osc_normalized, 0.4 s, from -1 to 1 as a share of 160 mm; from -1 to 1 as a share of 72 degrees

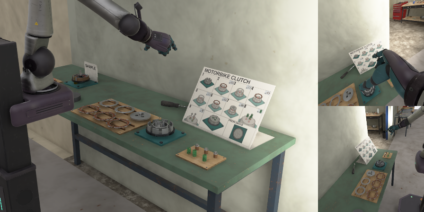R 480 -222 438, 54 54 -64, 70 -71 0, 72, tips 15 -12 123, 16 106 124, 7 43 74, -10 40 66, -21 39 60. Base. Camera -635 -1314 787, 66 66 -36, 70 -71 0

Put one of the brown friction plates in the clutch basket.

[-0.004, -0.001, -0.233, 0.000, 0.000, 0.000, -0.49, 0.000, 0.000, 0.000, 0.000, 0.000, 0.000, 0.000, 0.000, 0.000, 0.000, 0.000, 0.000, 0.000, 0.000, 0.000, 0.000, 0.000, 0.000]
